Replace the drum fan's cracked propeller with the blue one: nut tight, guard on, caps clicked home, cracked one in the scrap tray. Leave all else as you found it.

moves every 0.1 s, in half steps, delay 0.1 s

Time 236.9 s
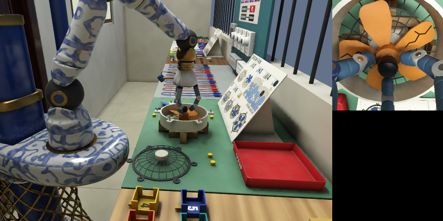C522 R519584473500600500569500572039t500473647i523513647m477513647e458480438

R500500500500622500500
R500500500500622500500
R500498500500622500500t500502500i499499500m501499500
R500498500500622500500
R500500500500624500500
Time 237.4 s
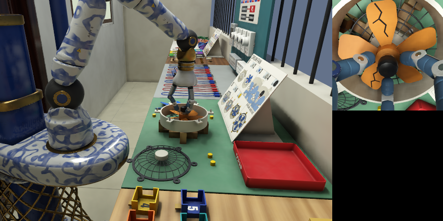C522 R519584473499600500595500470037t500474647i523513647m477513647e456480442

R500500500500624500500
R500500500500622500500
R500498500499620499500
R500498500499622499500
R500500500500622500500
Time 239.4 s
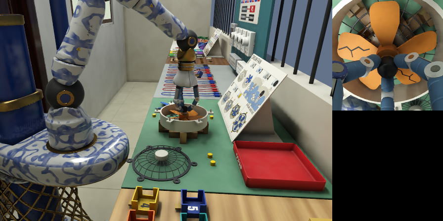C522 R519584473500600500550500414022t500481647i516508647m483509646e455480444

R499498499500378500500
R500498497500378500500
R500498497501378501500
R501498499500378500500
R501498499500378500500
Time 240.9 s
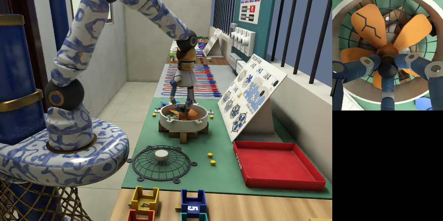C522 R519584473500600499432500573022t500481646i516509647m484510646e461481432

R500498500501378501500
R500500500501378501500t500506498i492496497m507495497
R500500500500376500500t500501500i499499500m501499500e519512465
R500498500500398500500t500499500i501500500m499500500
R500500500500442500500t500499500i501500500m499501500
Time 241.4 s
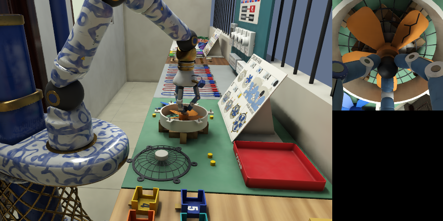C522 R519584473500600500403500475024t500480647i517509647m482510647e465484424

Rt500498499i502501499m499501499
Rt500498499i502501499m499502499
Rt500492500i507504500m494504500
Rt500498500i502501500m499501500
R499500499501536501500t500496500i504503500m496502500
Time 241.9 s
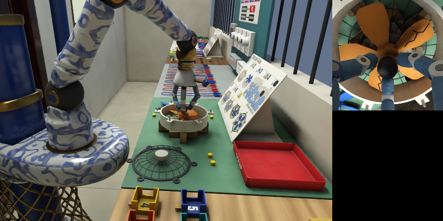C522 R519584473500600500405500467035t500474647i522512647m478513646e466484424

R499498499501584501500m498501500
R500498500500614500500
R500498503500622500500
R500500500500624500500
R500498500500622500500
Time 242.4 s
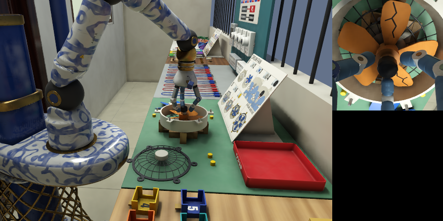C522 R519584473500600501419499559039t500473646i524514646m476514646e462482430

R500498500500622500500
R500498500499622501500
R500500500499620501500
R500500500500622500500
R500500500500622500500
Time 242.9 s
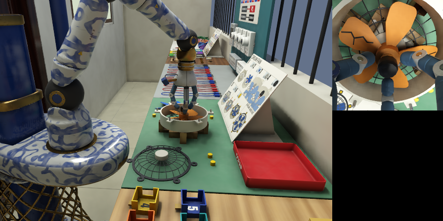C522 R519584473500600500517500599039t500473646i524514646m476514646e459480435

R500498500500622500500
R500500500500622500500
R499500499500624500500
R500500500500622500500
R500498500500622500500m501500500
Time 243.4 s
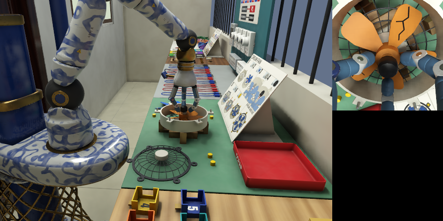C522 R519584473500600500596500528039t500473646i524514646m476514646e457480439

R500498500501624501500t500502499i497498499m503498499
R500500500501622501500t500500501i500500501m500500501
R500500500500622500500t500501500i498499500m502499500
R500500500499622501500t500499500i500500501m500500501
R500498500499622501500t500501500
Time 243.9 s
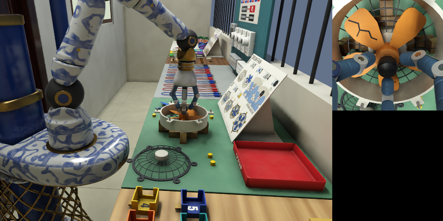C522 R519584473500600500566501425036t500474646i522513647m478513647e455480443

R500500500500622500500
R500500500500622500500
R499500499500622500500t500501500i498499499m502499499
R500500500500620500500t500505500i495497499m505497499
R500498500499618501500i495497500
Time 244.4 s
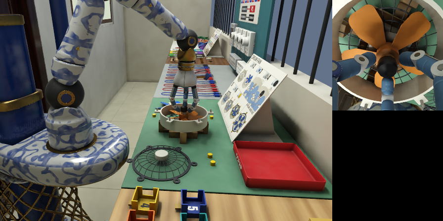C522 R519584473500600501462501408033t500475647i521512646m479512647e454480446

R500500500499584501500t500505500m504497500
R500500500500538500500t500505500i496498500m504498500
Rt500505500i495497500m499500500
Rt500502499i497498499m502499499
Rt500505497i492496496m507496496
R499500501500466500500t500506496i490495494m510494495
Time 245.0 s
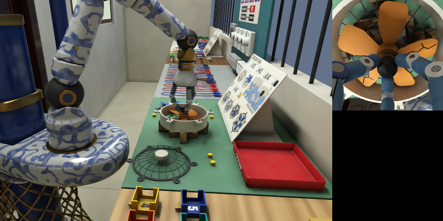C522 R519584473500600501430500428025t500480647i517510648m482511647e453480447

R499500501500418500500i491495495
R500498500500388500500t500506497
R500498500501380499500t500507497i490494495m510495496
R500498500501378499500t500508496i489493494m511495495
R499498499501376499500t500509497i488492494m512494495
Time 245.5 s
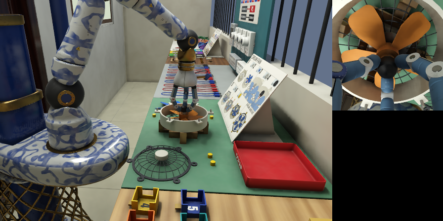C522 R519584473500600500505501400023t500481646i516510646m483509646e455480445

R499498499500378500500
R499498499500376500500
R500498500500376500500t500509496
R499498499501376499500
R499498499501378499500
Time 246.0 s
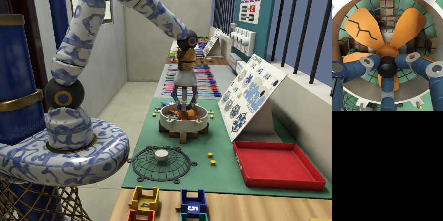C522 R519584473500600500592500462022t500481646i516509646m484509646e456480441

R499498499500378500500
R500498500500378500500
R500498500500378500500
R499498499500376500500
R500498497500378500500
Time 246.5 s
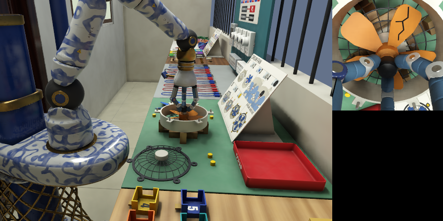C522 R519584473500600500575500567022t500481646i516510646m483509646e458480437

R501500499500378500500
R501500499500378500500
R501498499500378500500
R500498500500378500500
R500500500501378499500
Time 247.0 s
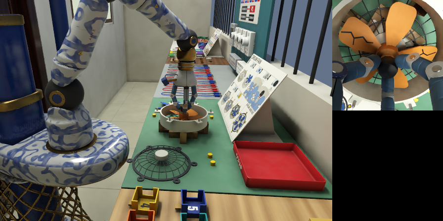C522 R519584473499600500472500596022t500481646i516510647m484510646e460481433

R500500500501378499500
R500500500500376500500
R500500500500376500500t500508497i489493494m511495495
R500500500500376500500t500503499i495497498m505498498
R500500500501380499500t500499500i501500500m499500500
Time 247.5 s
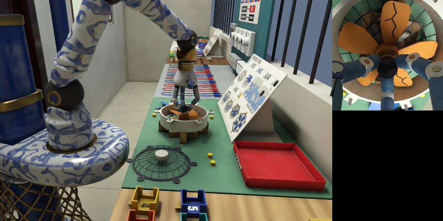C522 R519584473499600500401499517022t500481646i516510646m483509646e464483427

R500500500501414499500i501501500m499501500
R500500500500460500500t500498500i501501500m499501500
Rt500498500i502501500m499501500
Rt500496500i503502500m497502500
Rt500493500i507504500m494504500
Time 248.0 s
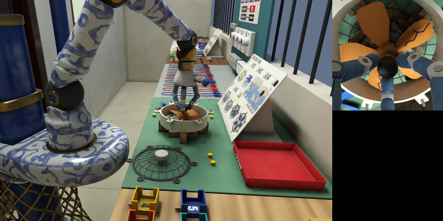C522 R519584473500600500406500467027t500478646i519511647m481511646e465484424

R500500500500506500500t500498500i502501500m498501500
R500500500500546500500t500497500i503501500m497502500
R500498500500592500500
R499498499500618500500
R500498500500622500500
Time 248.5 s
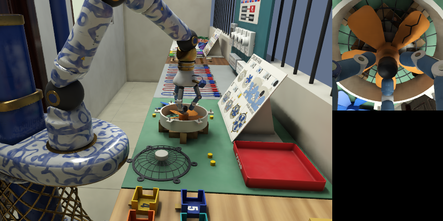C522 R519584473500600500401500511038t500473646i523513647m477513647e463482428

R500498500500622500500
R500498500500622500500
R500498500500624500500
R500500500500622500500t500502500i499499500m502499500
R500500500499624501500t500503499i496498498m504498498
